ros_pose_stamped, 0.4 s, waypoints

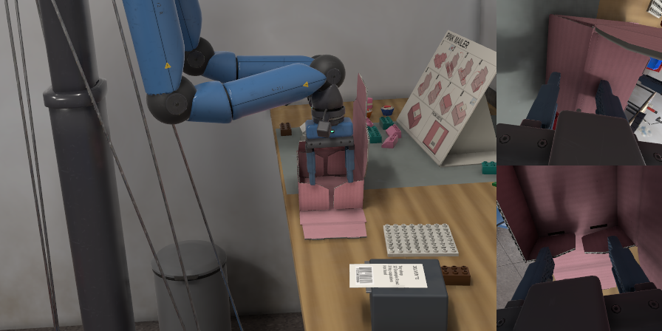R 420 -124 78, 1 0 -100, 100 -4 1, 69. L 434 95 76, -5 -72 -69, -5 -69 73, 46. Base. Camera 243 -1560 611, 0 95 -33, 100 -2 -6
right_pose: {position: {x: 0.4202, y: -0.1237, z: 0.0779}, orientation: {x: 0.722, y: 0.692, z: 0.004, w: 0.007}}
right_gripper: {position: 0.0686}
left_pose: {position: {x: 0.4337, y: 0.0949, z: 0.0760}, orientation: {x: 0.918, y: -0.033, z: -0.013, w: 0.395}}
left_gripper: {position: 0.0460}
base: {forward: 0.0000, left: 0.0000, turn_left: 0.000}

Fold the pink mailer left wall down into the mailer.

right_pose: {position: {x: 0.4211, y: -0.1239, z: 0.0666}, orientation: {x: 0.720, y: 0.694, z: -0.001, w: -0.004}}
right_gripper: {position: 0.0693}
left_pose: {position: {x: 0.4345, y: 0.0763, z: 0.0714}, orientation: {x: 0.955, y: -0.036, z: -0.011, w: 0.293}}
left_gripper: {position: 0.0463}
